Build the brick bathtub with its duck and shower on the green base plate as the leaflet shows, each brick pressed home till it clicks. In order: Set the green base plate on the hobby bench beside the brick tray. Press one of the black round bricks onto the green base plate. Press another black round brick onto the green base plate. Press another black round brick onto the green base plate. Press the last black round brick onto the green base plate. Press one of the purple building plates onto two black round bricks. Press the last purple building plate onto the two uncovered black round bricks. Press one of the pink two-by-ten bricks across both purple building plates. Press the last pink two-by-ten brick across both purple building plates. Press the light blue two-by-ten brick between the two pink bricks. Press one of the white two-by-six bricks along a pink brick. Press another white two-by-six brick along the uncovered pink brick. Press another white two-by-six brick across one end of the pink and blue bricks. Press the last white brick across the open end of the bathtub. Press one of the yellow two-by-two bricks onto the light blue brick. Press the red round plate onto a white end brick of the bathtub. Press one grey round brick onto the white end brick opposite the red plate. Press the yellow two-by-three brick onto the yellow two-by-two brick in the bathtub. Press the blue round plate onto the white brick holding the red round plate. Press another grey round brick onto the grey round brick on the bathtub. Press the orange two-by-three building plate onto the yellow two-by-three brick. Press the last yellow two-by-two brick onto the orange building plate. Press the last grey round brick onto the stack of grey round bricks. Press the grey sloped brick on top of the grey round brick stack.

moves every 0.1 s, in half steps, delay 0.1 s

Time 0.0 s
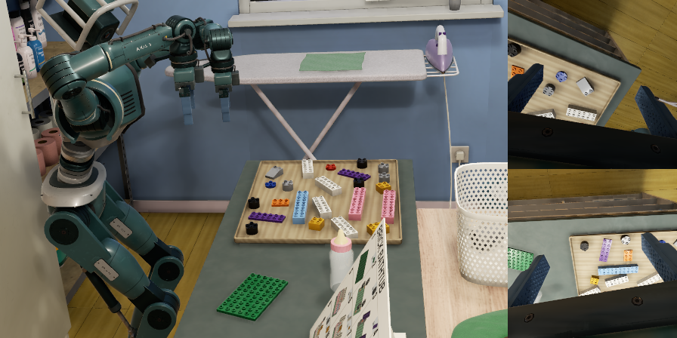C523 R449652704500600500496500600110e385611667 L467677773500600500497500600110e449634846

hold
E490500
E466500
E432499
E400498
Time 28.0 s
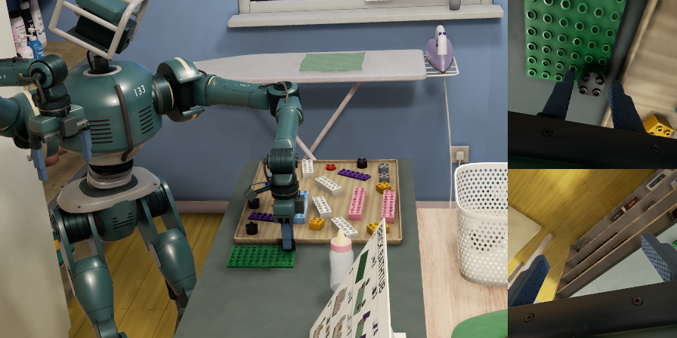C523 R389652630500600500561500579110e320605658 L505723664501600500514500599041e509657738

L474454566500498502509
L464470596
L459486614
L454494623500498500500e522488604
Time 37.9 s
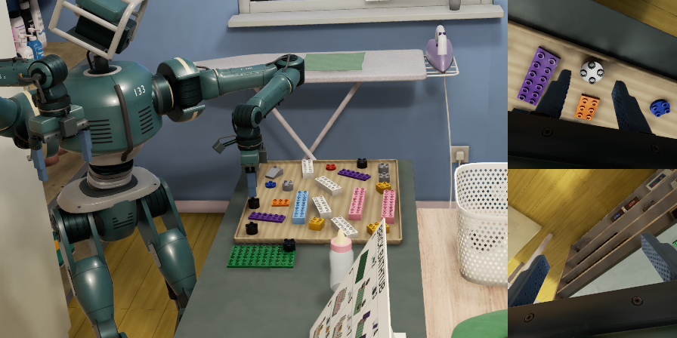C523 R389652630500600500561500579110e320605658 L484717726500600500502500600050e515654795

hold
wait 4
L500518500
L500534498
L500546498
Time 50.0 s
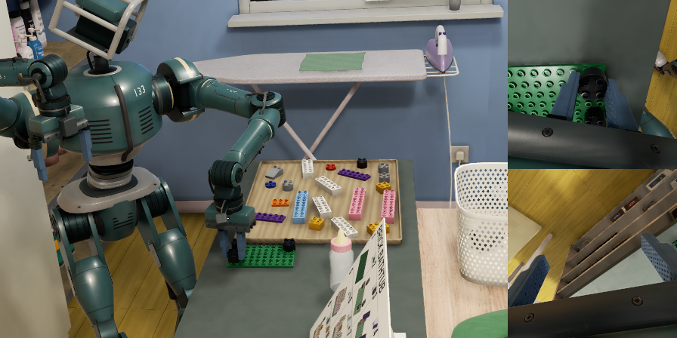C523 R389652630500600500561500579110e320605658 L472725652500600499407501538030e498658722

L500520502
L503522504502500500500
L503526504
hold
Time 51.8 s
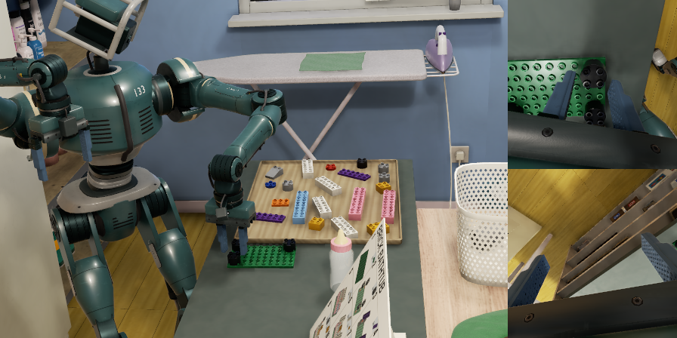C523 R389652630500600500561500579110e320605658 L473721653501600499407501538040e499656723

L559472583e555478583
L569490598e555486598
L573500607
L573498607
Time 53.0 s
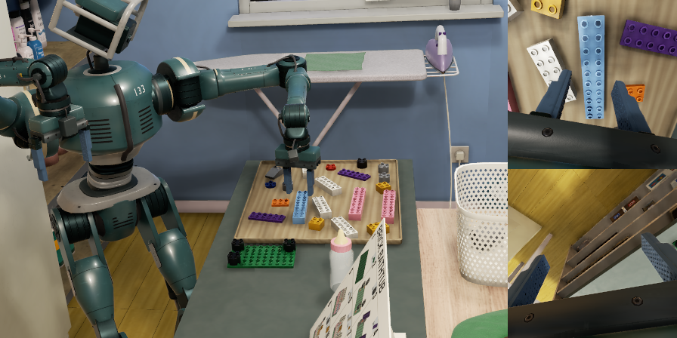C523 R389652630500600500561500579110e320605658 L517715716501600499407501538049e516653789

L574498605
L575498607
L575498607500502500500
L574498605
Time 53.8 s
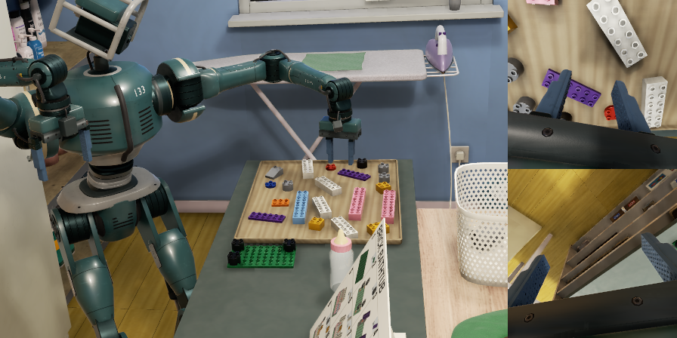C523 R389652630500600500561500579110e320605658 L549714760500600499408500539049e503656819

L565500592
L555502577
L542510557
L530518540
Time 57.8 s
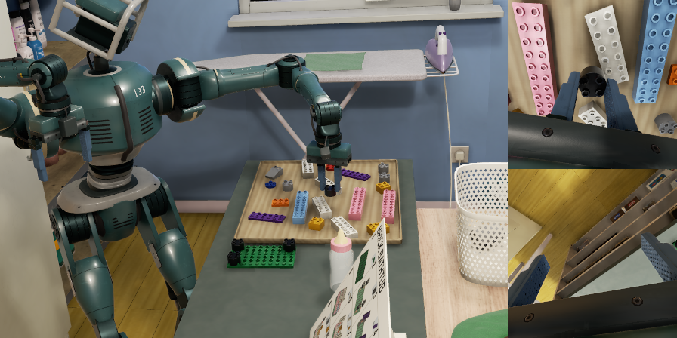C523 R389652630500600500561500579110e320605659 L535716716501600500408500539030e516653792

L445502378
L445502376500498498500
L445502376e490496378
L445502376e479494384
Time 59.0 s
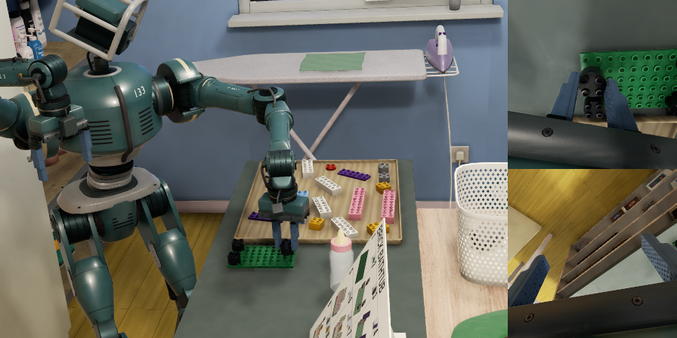C523 R389652630500600500561500579110e320605659 L504720649501600500408501538030e500656725

hold
hold
hold
L502502500
L504506497
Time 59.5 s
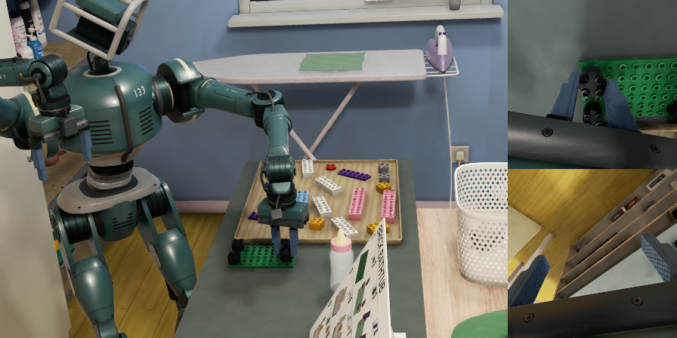C523 R389652630500600500561500579110e320605659 L503722648501600500408501538030e499657723

L502510498
L500510500
L500514502
L502518502502500500500
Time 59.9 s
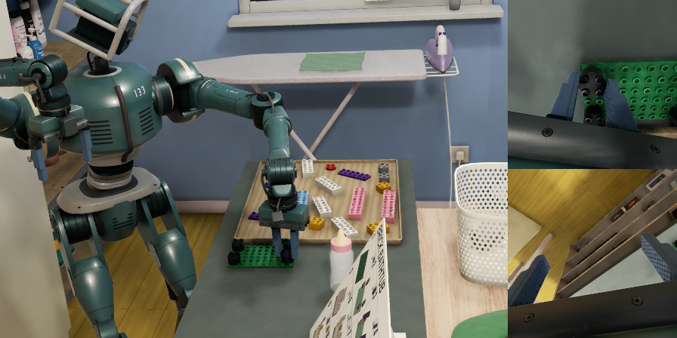C523 R389652630500600500561500579110e320605659 L504724648501600500408501538030e498658722

L502520502
L503524504
L503524504
L501520504504500499500
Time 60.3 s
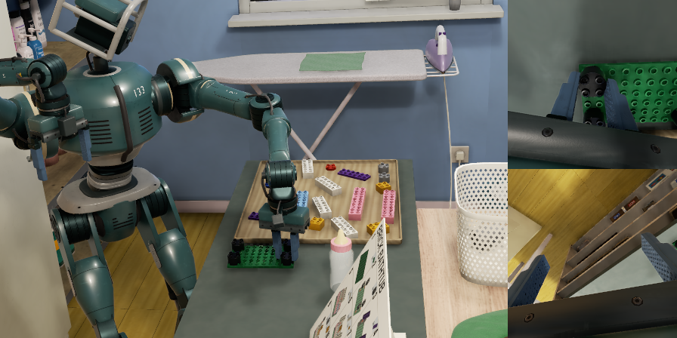C523 R389652630500600500561500579110e320605659 L504725648501600500408501538030e498659722

hold
hold
L500510502502500500500
L500502502500500500500
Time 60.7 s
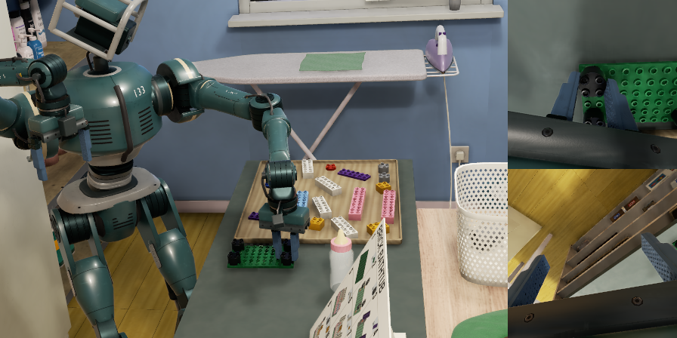C523 R389652630500600500561500579110e320605659 L504725648501600501408501538030e498659722

L500500500
L500500500500500500510
hold
hold
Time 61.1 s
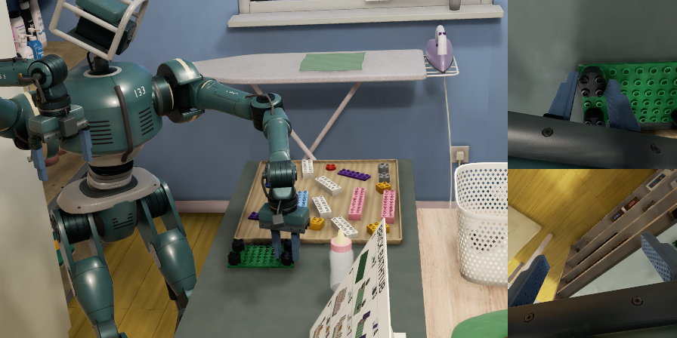C523 R389652630500600500561500579110e320605659 L504725648501600501408501538038e498659722

hold
L500494500
L500474502
L503452508500498500500
L514448532500490500500
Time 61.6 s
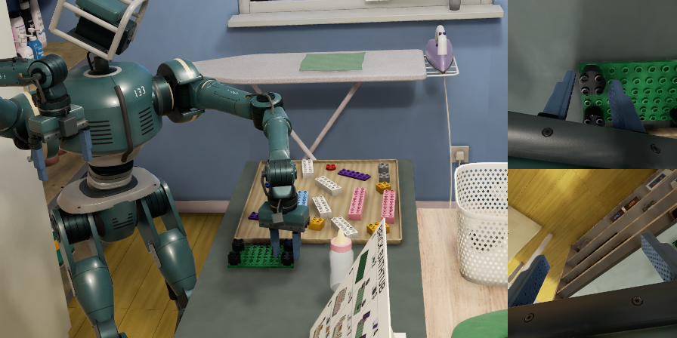C523 R389652630500600500561500579110e320605659 L504723648501600501408501538040e498658722

L529456563500480500510
L542474591500472500500
L549490609500468500500
L550498616500464502500
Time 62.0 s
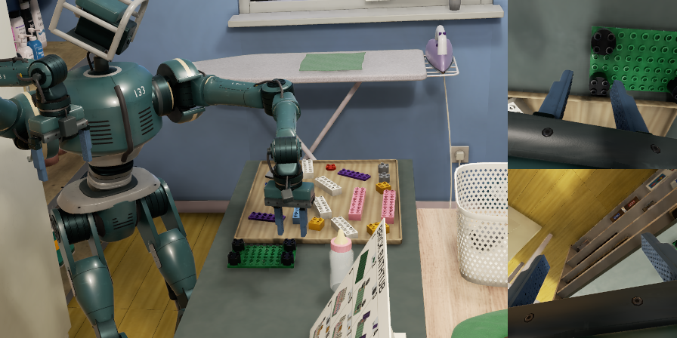C523 R389652630500600500561500579110e320605659 L509714659502600500404501526050e507652735

L550500618500464502500e540488616
L550500618500464502500e529490615
L552500616500464500500
L552500616502464500500
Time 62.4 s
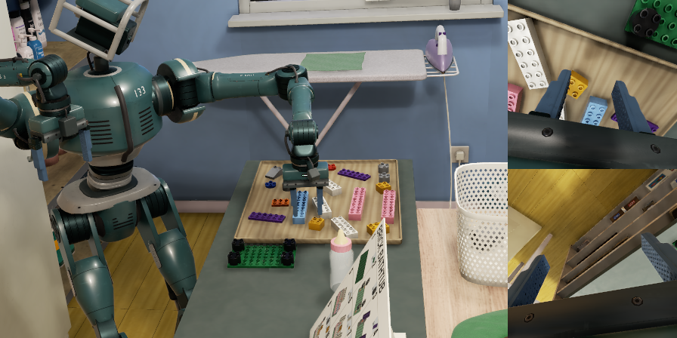C523 R389652630500600500561500579110e320605659 L520714684501600500400501501050e516651760

L552500616502464502500
L552500616500464502500
L550500616500464500500
L549500614500464500500
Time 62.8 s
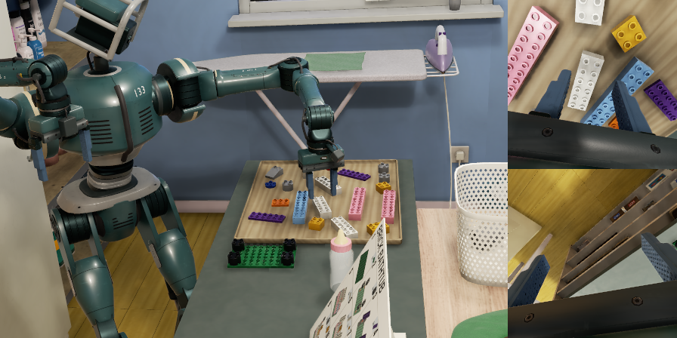C523 R389652630500600500561500579110e320605659 L531714709500600500403500474050e517652783

L549498614500464500500
L552500616502464500500
L552500616502464500500
L552500616500464502500
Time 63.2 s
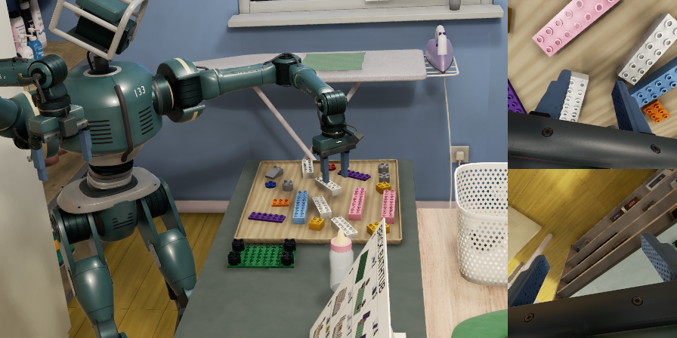C523 R389652630500600500561500579110e320605659 L542714733501600500414500450050e512655803

L549500613500464500500
L544502601500468500500
L538504586500474500500
L529510565500480500500
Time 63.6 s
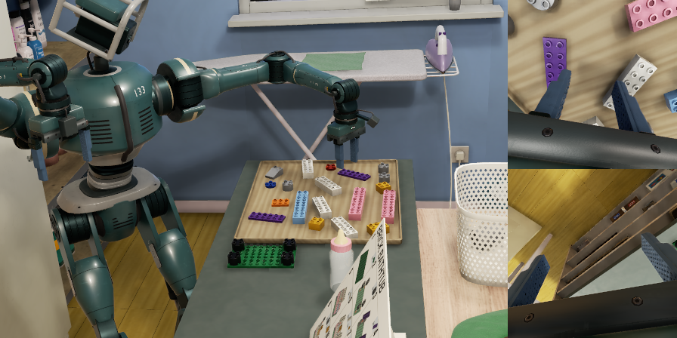C523 R389652630500600500561500579110e320605659 L553714756500600500429500429050e505656816

L520518544502486500500
L511516523502492500500
L505506507
hold
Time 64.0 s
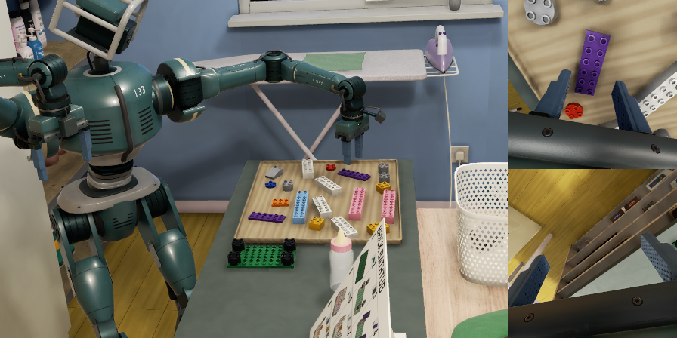C523 R389652630500600500561500579110e320605659 L557716767500600500438500422050e503657819

hold
hold
hold
L500498498
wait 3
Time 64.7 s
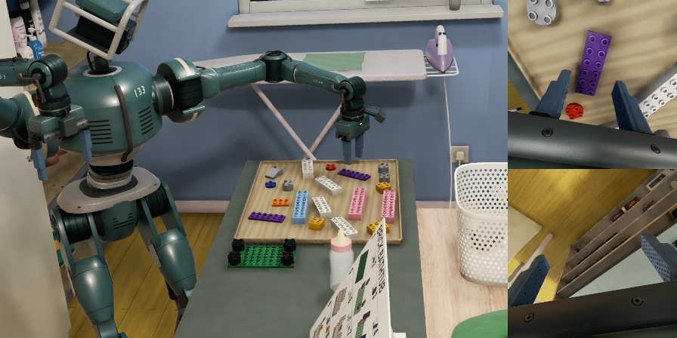C523 R389652630500600500561500579110e320605659 L557716766500600500438500422050e503657819

L500518500
L500536500
L502546502
L502544502
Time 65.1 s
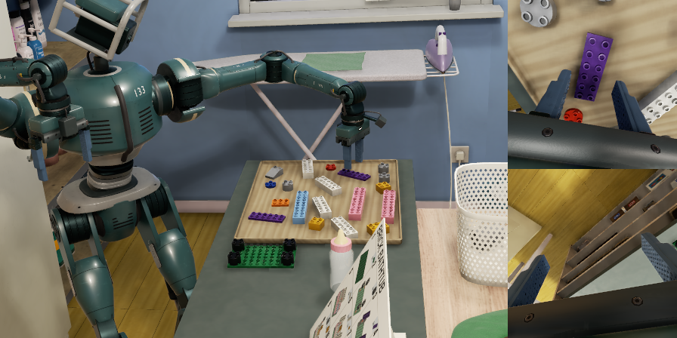C523 R389652630500600500561500579110e320605659 L557721767500600500438500422050e503657819

L500536500
L500528500
L500516500
hold
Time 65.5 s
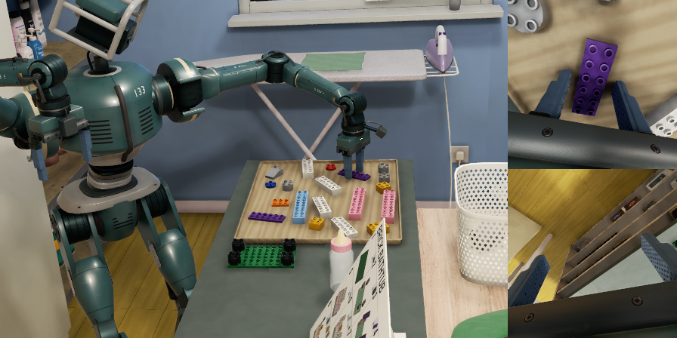C523 R389652630500600500561500579110e320605659 L558728767500600500438500422050e504656818

hold
L500498500500502498469
hold
L500500500500500500500
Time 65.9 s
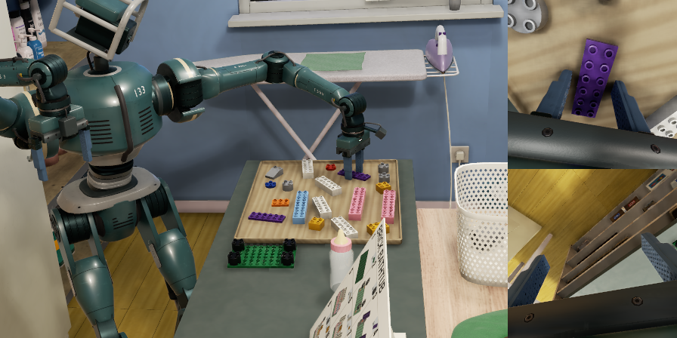C523 R389652630500600500561500579110e320605659 L557728766501600500437500422044e504656818

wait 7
L500502502
hold
hold
L497480496500502500500
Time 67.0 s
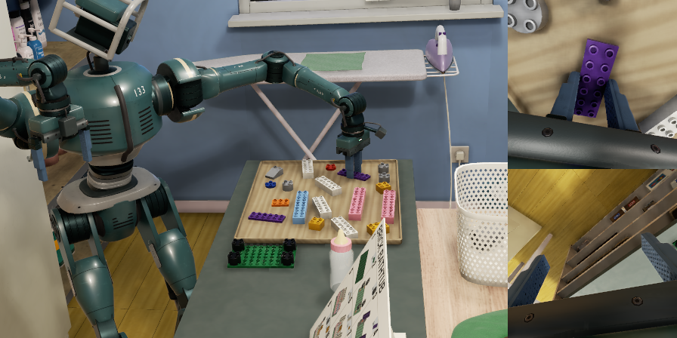C523 R389652630500600500561500579110e320605659 L557728767501600500437500422031e504656818

L492462485500504500500
L482458458500510500500
L469468432500518500500
L457480405500526500500
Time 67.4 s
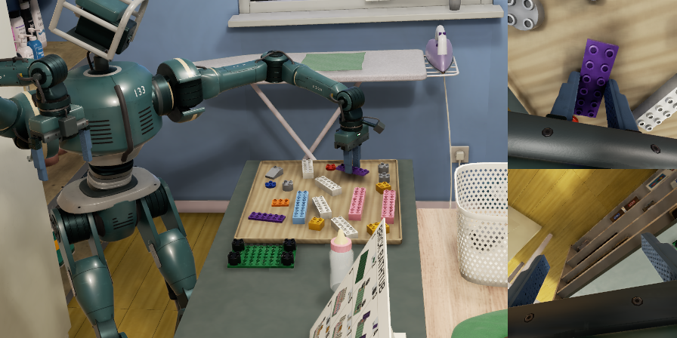C523 R389652630500600500561500579110e320605659 L556722763501600500435500424031e504656818

L447490386500530500500
L444496378502532500500
Re500500498 L443498376500532500500e536488423
L443496376500532500500
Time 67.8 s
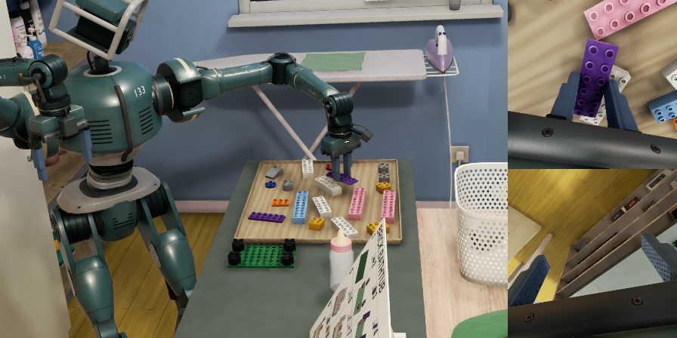C523 R389652630500600500561500579110e320605659 L545720741501600501420501440031e510656807

L443492376500532500500
L442498379500532502500
L443498376498532500500
L444496378498532500500
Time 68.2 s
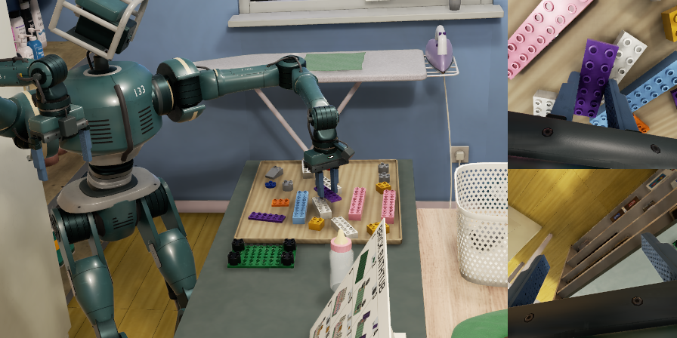C523 R389652630500600500561500579110e320605658 L533719715501600501408501460031e516653788

L444494378500532500500e501488387
L443494376500532500500
L443494376498532498500
L441498377498532500500
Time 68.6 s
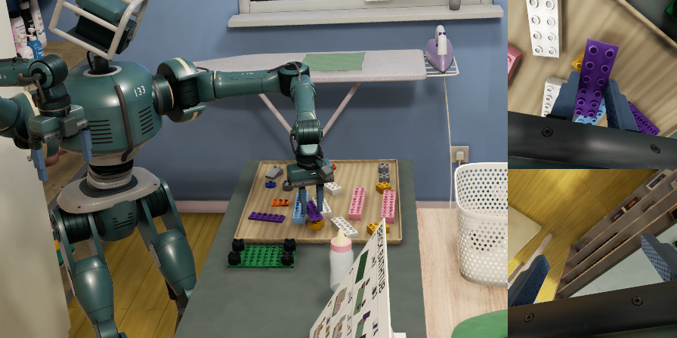C523 R389652630500600500561500579110e320605658 L521718689501600501402501482031e517651763

L444498380498530500500
L452498397500526500500
L463500420500522498500
L476510443498516498500
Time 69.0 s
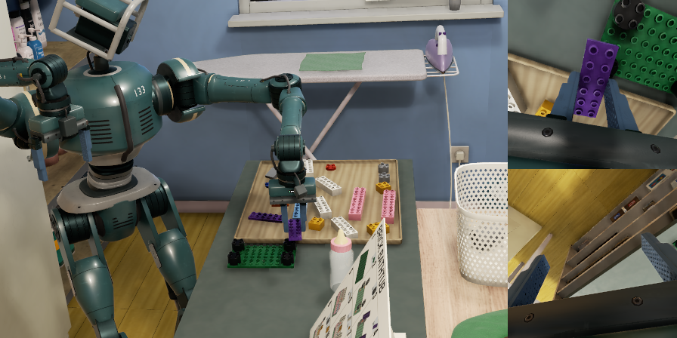C523 R389652630500600500561500579110e320605658 L508717664501600500400501504031e510652739

L485518462498510500500
L491514481
hold
hold
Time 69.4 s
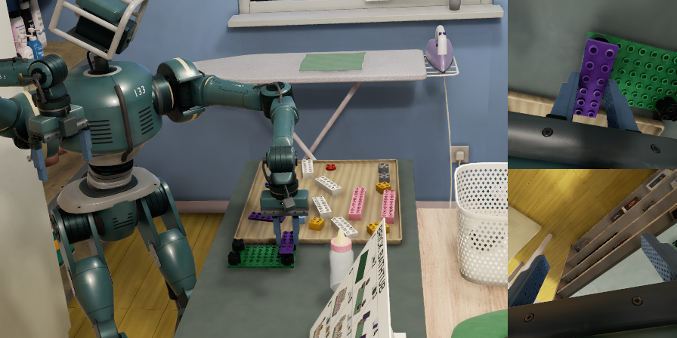C523 R389652630500600500561500579110e320605658 L504720656501600500401501513031e505655731

hold
L504502499
L504506499500502500500
L502510500
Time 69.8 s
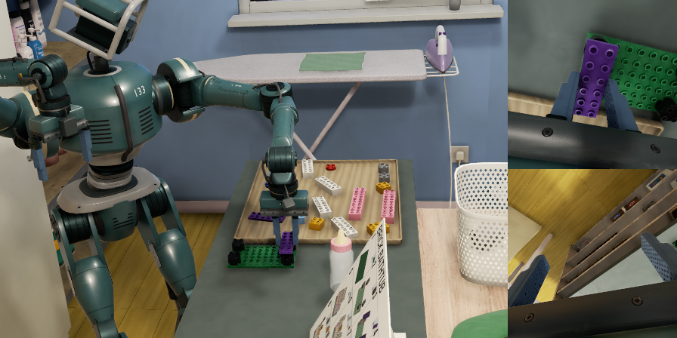C523 R389652630500600500561500579110e320605658 L505720655501600500401501512031e505655731

L502512500
L500518502
L501524504502500500500
L501528506
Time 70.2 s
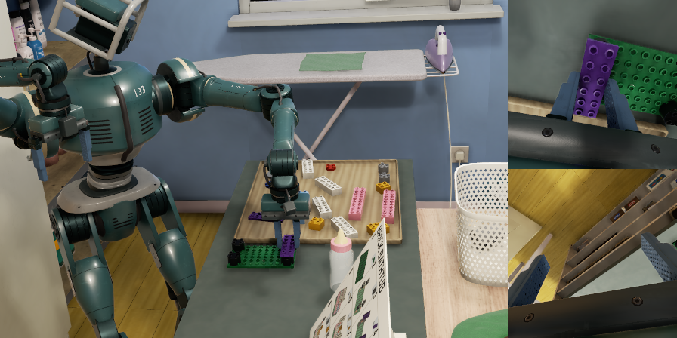C523 R389652630500600500561500579110e320605658 L505722655501600500401501513031e505656731

L501536506504500499500
L501538508
hold
hold
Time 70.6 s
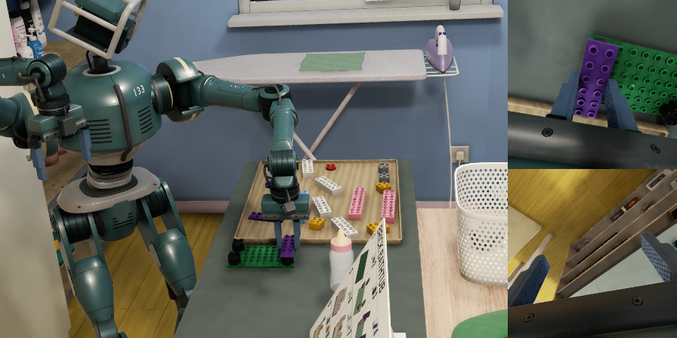C523 R389652630500600500561500579110e320605658 L505722655501600500401501513031e504656730

L501518504502500500500
L500502500500500498500
L500496500
L500496498
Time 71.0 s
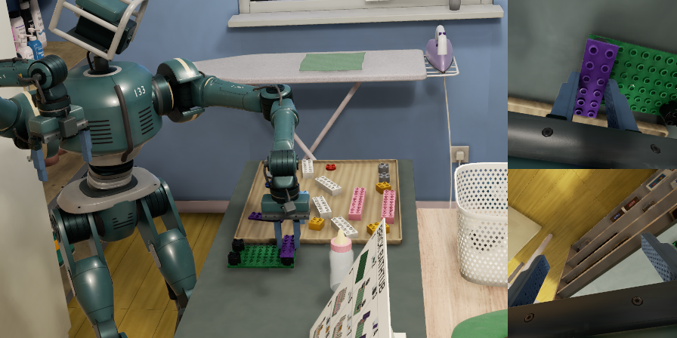C523 R389652630500600500561500579110e320605658 L505722655501600499401501513031e505656731

L498498498
L498504500
L500514502
L501522504502500502500
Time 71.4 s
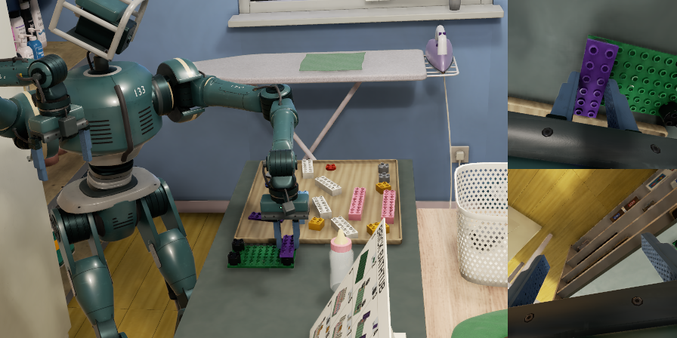C523 R389652630500600500561500579110e320605658 L505722655502600499401502513031e505656730

L503532504
L503540506
L503542506504500499500
hold
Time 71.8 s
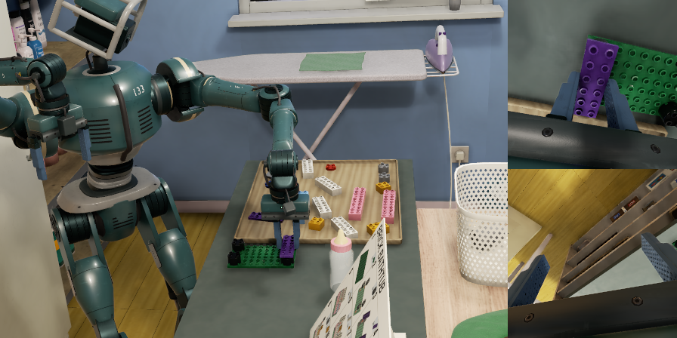C523 R388651631500600500561500579110e320605658 L505722655501600499401501513031e504656730

hold
L503520504502500500500
L500502502500502500500
L500496500
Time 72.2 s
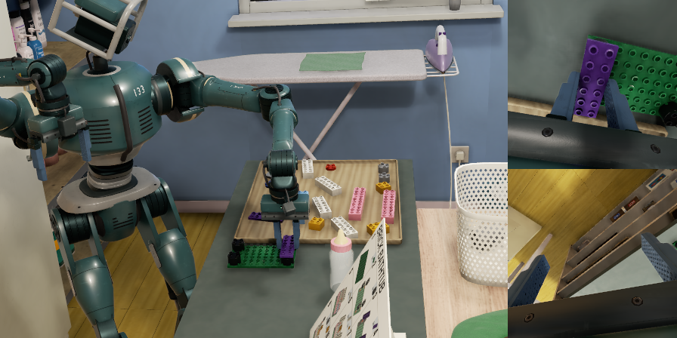C523 R389652630500600500561500579110e320605658 L505722655501600499401501513031e504656730

hold
L500498500
L500502500
L500504498
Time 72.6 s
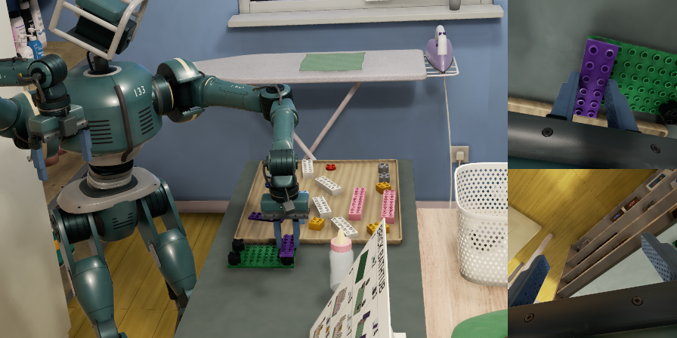C523 R389652630500600500561500579110e320605658 L505722655501600499401501514031e505656730

hold
L500502500
L502502500
L502502502
hold
